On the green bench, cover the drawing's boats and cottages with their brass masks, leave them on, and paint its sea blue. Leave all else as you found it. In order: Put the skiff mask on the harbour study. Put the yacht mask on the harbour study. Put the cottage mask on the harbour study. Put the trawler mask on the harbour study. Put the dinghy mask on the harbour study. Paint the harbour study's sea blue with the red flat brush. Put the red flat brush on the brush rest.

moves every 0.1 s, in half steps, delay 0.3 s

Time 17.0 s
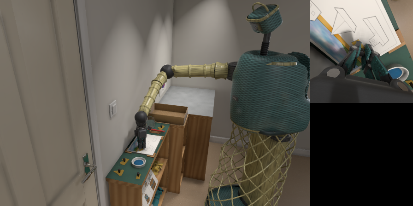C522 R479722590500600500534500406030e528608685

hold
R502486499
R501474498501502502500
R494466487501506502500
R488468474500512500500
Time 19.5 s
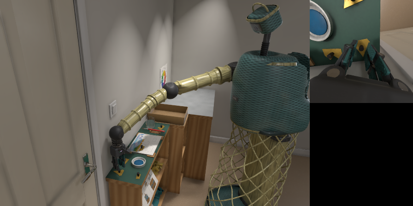C522 R448717527500600500434500425032e528621608

R501510502
R501522502
R501530502
R499530502
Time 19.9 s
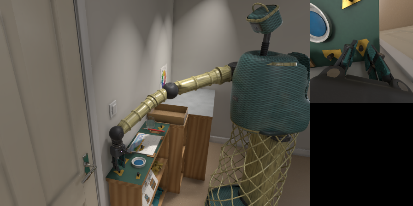C522 R448717527500600500433500426032e528621608

R498522501
R500512500
hold
hold
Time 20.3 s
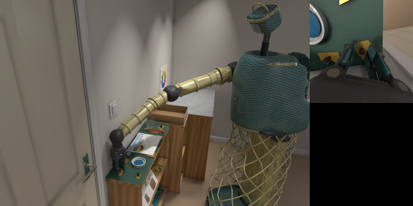C522 R447724528500600500433500426032e530625606

hold
R500500500500500500468
hold
hold
hold
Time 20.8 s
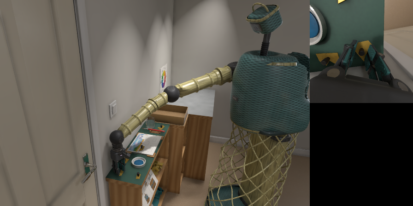C522 R447725528500600500433500426032e530626605

hold
hold
R502486499
R502470499
R501450502
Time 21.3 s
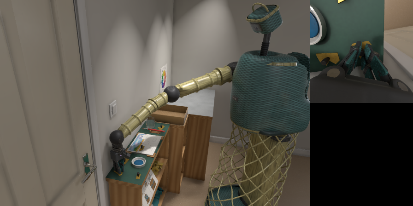C522 R447725528500600500433500426011e530627605

R502440508
R511452524
R521472542
R533488568499502498500
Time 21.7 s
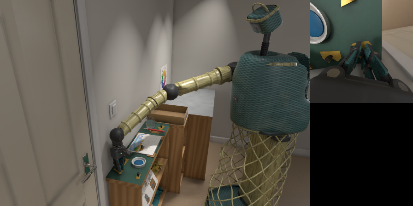C522 R448719528500600500433500426011e528622609

R540494586
R545500597499502498500
R548500598
R548500598501502498500
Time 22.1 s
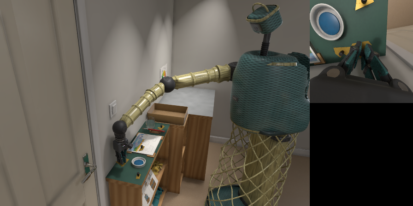C522 R453712539499600500432499426011e522612633

R548500598501504498500
R548500598
R548500598
R546500599499502498500
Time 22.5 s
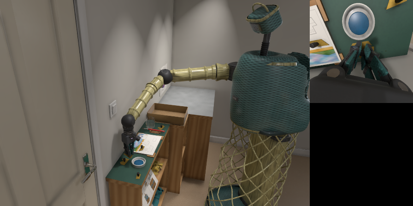C522 R462712558499600500432499427011e521607653

R548500598
R548500598501502498500e532492601
R547500597
R543502589501502498500
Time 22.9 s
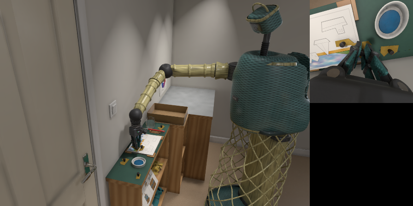C522 R472711580499600500430499428011e525603676

R540506578
R527518557500502500500
R514532533
R506538515
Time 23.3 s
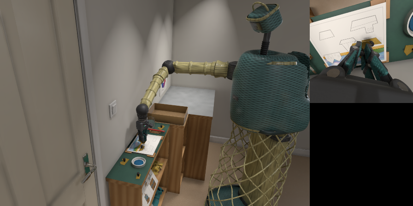C522 R483712603500600500429500429011e533600700

R501532504
R502518499
hold
hold
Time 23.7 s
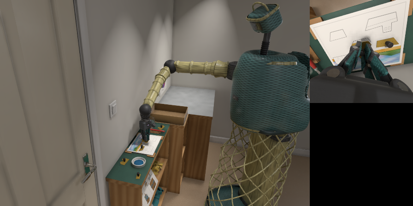C522 R485718609500600500429500430011e535602703

hold
hold
R501502496500496500500
R502506493500492500500
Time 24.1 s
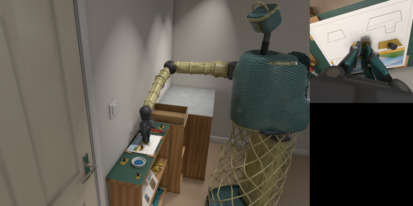C522 R486720609500600500429500430011e535603703

R503508495500492500500
R501506498500496500521
hold
hold
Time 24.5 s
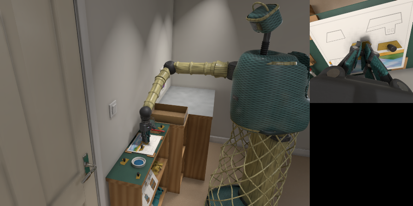C522 R486721608500600500432500427011e534603702

hold
hold
hold
R501488498
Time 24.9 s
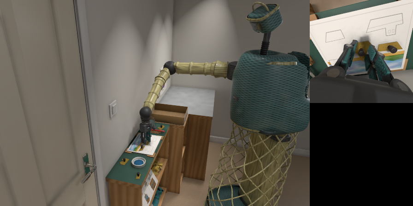C522 R486722608500600500432500426032e534604702

R499474496500502500500
R493466490500508500500
R487466477500514500500
R474478455502522499500
R460490437502532499500
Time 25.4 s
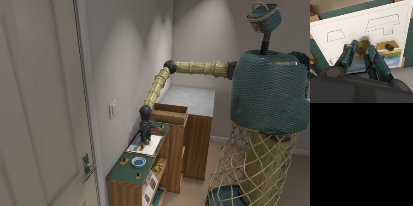C522 R485718608500600500431500427032e534602702

R450498423500536500500
R446500416500536500500
R445500414501536502500e474522414
R447498413501536502500
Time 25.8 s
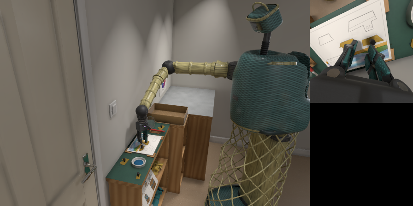C522 R477714595501600500416500445032e529602689

R446498416501536502500
R446500416501536502500
R446500416499536502500
R448500417499536504500
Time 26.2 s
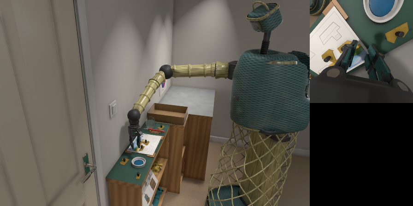C522 R467714578501600500406501467032e525605674

R455502434502536506500
R466504450502536506500
R481510470499538504500
R492516486499534502500
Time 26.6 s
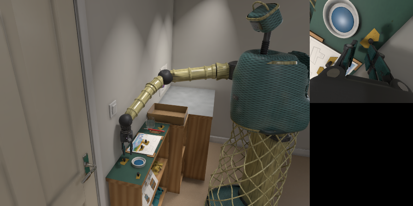C522 R456714560501600500400501494032e522610652

R496512499498520501500
hold
R500500500501502502500
hold
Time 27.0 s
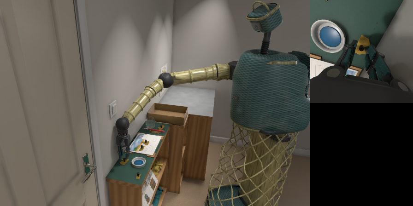C522 R452717554500600500402500521032e522613641

hold
hold
hold
R500510500
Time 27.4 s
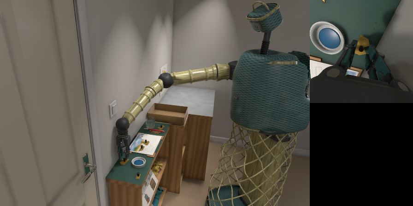C522 R452717554499600500402499522032e522613641

R501520502
R501530502
R499530502e501524498
R501522502
R501512502
